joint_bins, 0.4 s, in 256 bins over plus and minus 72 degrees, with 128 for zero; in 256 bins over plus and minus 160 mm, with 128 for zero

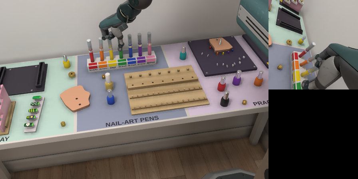R joints -48 67 91 -17 0, 460 464 107, 2 2 -100, 67 74 3, 13, tips 13 13 125, 21 41 64, 6 42 66. Torso joints 826. Base. Camera -391 500 674, 72 -9 -68, -17 -98 -5

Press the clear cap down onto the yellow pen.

128 130 126 128 128 35 128 128 128 128 128 128 128 128 128 127 128 128 128
